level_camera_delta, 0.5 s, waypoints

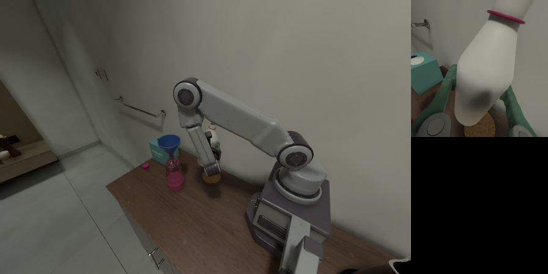R 14 373 541, -4 24 97, 98 18 -1, 78. Camera 569, 0 52 85, 100 0 0

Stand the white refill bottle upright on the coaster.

R517572487498501482490
